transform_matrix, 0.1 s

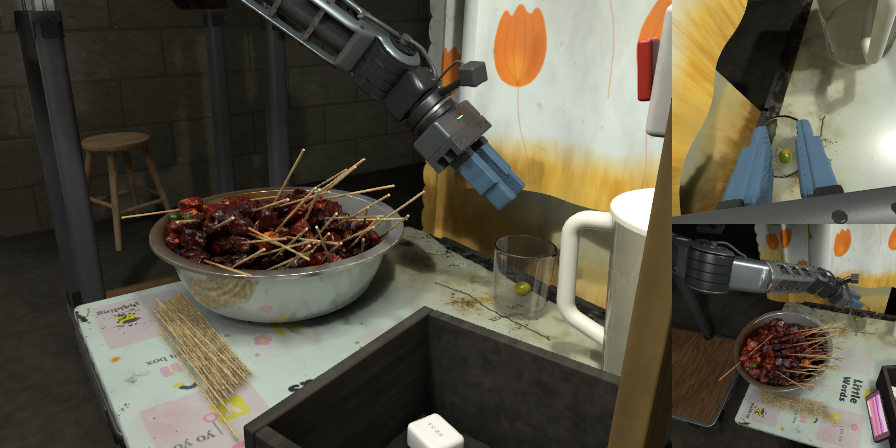R 978 137 170, 63 39 -67, 40 -90 -16, 24. Camera 1473 -416 393, -80 49 -35, 52 85 -1
matrix: 0.667 0.399 0.630 0.978 0.167 -0.903 0.395 0.137 0.726 -0.158 -0.669 0.170; gripper: 0.024

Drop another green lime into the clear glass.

matrix: 0.693 0.249 0.676 0.963 0.061 -0.955 0.289 0.122 0.718 -0.159 -0.677 0.189
